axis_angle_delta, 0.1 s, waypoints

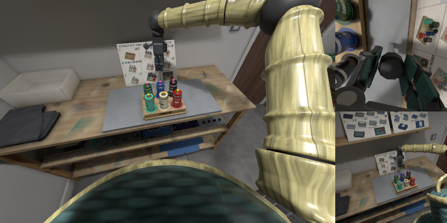R 829 22 1012, 1 0 -100, 100 -9 1, 44. Camera 128 -3 1378, 65 -2 -76, -4 -100 0

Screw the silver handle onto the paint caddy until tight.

position: 0.0 0.0 0.1; rotation: 0.00 -0.05 -1.00 0.8; gripper: 2.8
